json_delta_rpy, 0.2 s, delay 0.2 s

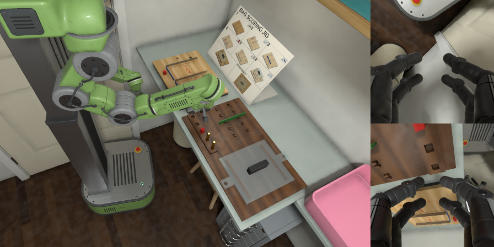R 419 -125 984, 3 40 -91, -100 1 -3, 21, tips 18 -18 146, 18 19 147, -18 18 146, -18 -18 146. L 169 241 601, -2 13 -99, -84 53 9, 29, tips 18 23 147, 18 -22 147, -18 -22 147, -18 23 147. Base. Camera 166 -769 1817, 18 55 -81, 98 -20 8

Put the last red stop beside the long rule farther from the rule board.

{"right": {"position": {"x": 4.8, "y": -21.2, "z": -7.9}, "rotation": {"roll": -0.4, "pitch": 0.6, "yaw": 5.2}}}
